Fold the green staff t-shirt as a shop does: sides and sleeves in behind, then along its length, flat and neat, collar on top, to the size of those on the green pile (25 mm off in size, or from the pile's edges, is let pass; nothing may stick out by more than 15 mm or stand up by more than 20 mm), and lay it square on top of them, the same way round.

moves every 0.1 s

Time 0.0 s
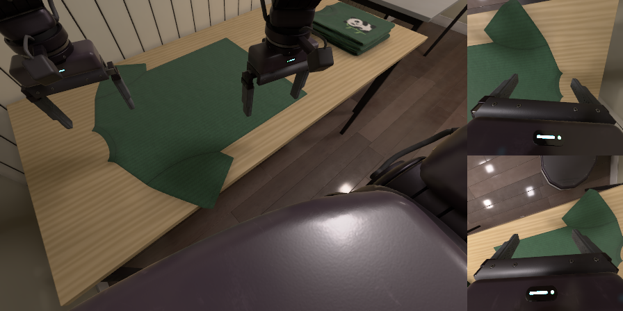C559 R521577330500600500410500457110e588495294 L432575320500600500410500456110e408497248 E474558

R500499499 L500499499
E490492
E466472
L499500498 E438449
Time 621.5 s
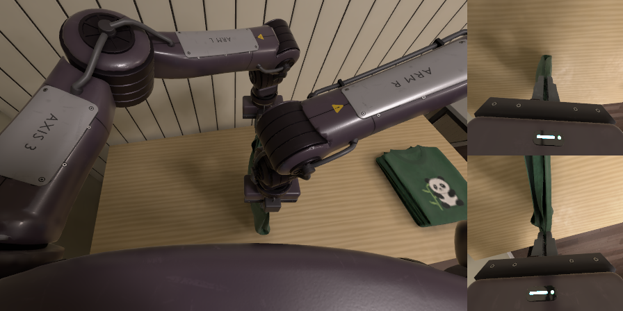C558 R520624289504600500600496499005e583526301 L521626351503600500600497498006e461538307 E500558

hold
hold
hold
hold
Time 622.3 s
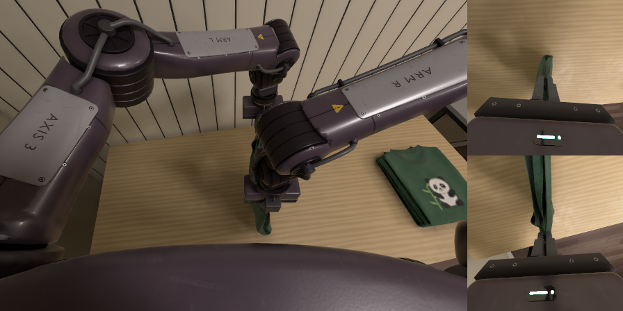C558 R520624289504600500600496499005e583526301 L521626351503600500600497498006e461538307 E500558

hold
hold
hold
hold
hold
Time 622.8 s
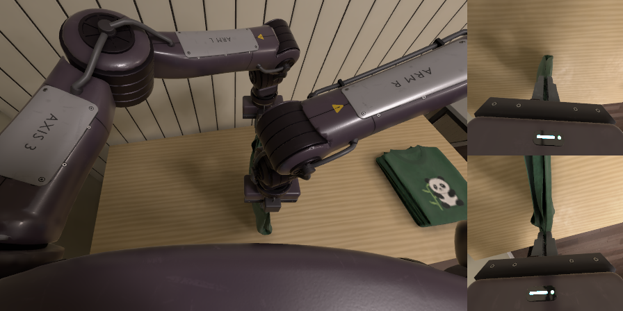C558 R520624289504600500600496499005e583526301 L521626351503600500600497498006e461538307 E500558

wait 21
R499498499500499501500 L497499499500499500500
L495498500500497500500
R500497500500497500500 L493497500500496500500
R500497501500496499500 L492496500501496499500
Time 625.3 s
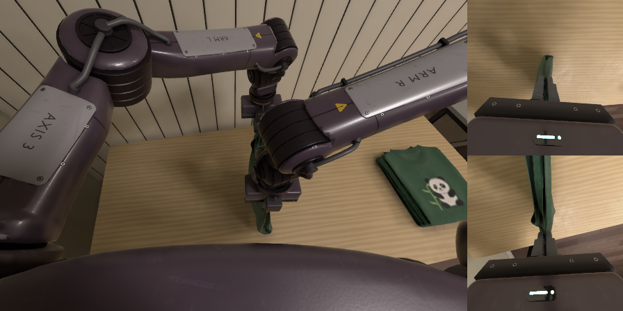C558 R521624289503600500600497501005e584526301 L520626351503600500600497502006e460538308 E500558

R500496503501495499500 L489496501501495499500e493495501
R500495503501494500500 L487495502500494499500e494492500
R501494503500493500500e503492495 L486494503500493499500
R502494504500492499500e501488495 L485494502500492499500
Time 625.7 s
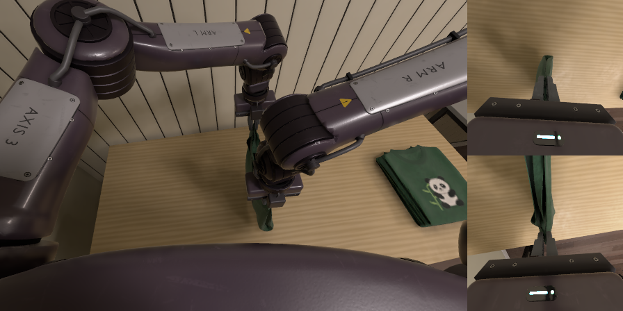C558 R522622291504600501599496510005e585523300 L515624353505600501599495511006e455535308 E500558

R503494506500491499500e499486494 L484494502500491499500
R503494506500491499500e501488494 L483494502500491499500
R503494506500491499500 L482494502500490499500
R503494507500490499500 L482494502500490499500e487497500
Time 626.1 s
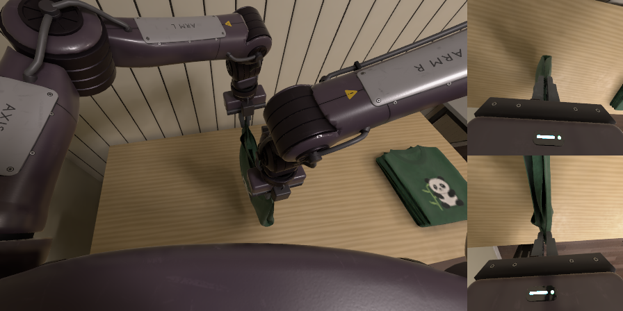C558 R523620294505600501597495524005e585518297 L508622355506600502597494525006e447534309 E500558

R503494508500490499500 L484493501500490499500e488491498
R503494507501490498500 L484494500501490499500
R504494507501490498500 L484494500501491499500
R503495507501491498500 L485495500500491499500
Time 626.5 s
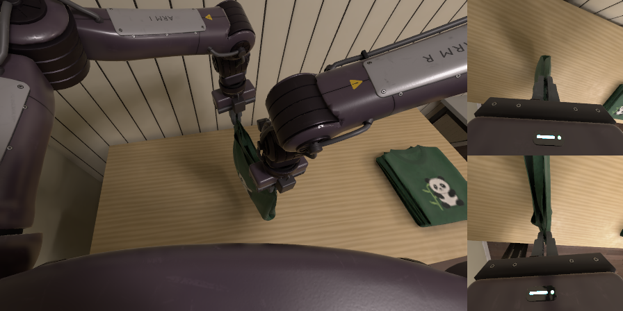C558 R525617298507600503592492538005e586516296 L502619356507600503592492538006e439531308 E500558

R503495507501491498500 L486495499500491498500
R504495507501491498500 L486495498501491498500
R504495508501490498500 L486495498502490498500
R505495509502490497500 L486495498502489497500
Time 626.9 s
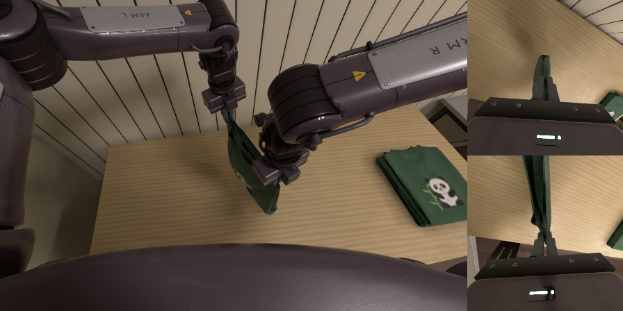C558 R527616302509599505586489551005e587514294 L496618356509599506585489551006e432531307 E500558

R505495509502490497500 L486495497502489497500
R504494510502489496500 L486494497502490497500
R504494511503489496500 L486494496503489496500
R504495511504489496500 L486495496503489496500
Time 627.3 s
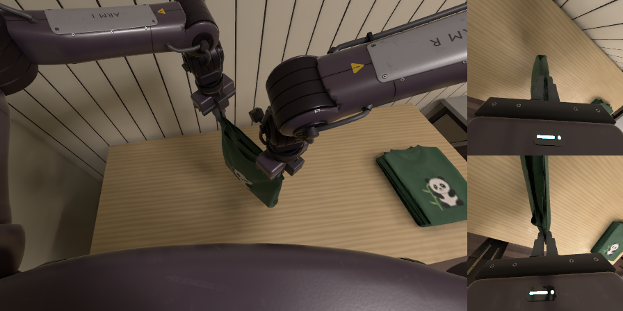C558 R529614307513599511576483563005e585512294 L490615355513598511575483564006e421532305 E500558

R505495511504489496500 L486495495503489496500
R505495512504488496500e497493497 L487495494504488496500
R505495512504489497500e497493497 L489495493504489497500
R504495512504489497500 L490496493504489497500
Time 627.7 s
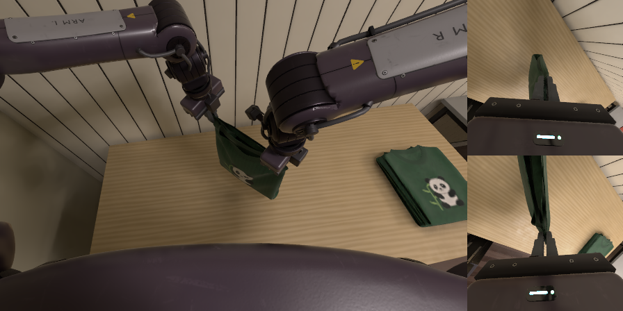C558 R532612313516597519563475574005e585509292 L484614353516597519562475574006e411533301 E500558

R504496511504489497500 L490496493504489497500
R504496511504489497500 L491496493504489497500
R504496511504490497500 L492496493504490497500
R504497511504490498500 L493497492503490498500
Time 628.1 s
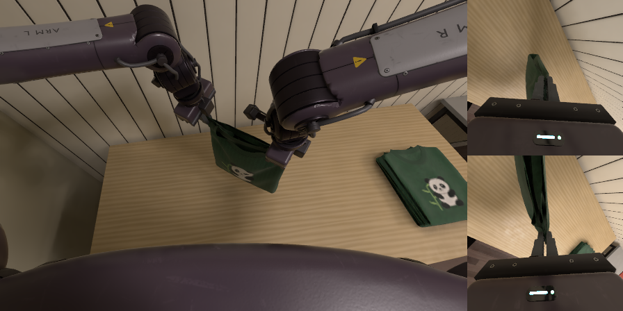C558 R533611319516595527549468581005e585508291 L480613351517595528548467581006e404534297 E500558

R504498510504490498500 L494497492503490498500
R504498510504490498500 L495497492504490498500
R504497510504490498500 L494498491504489499500
R503497511505489498500 L495498490504489499500e497497497
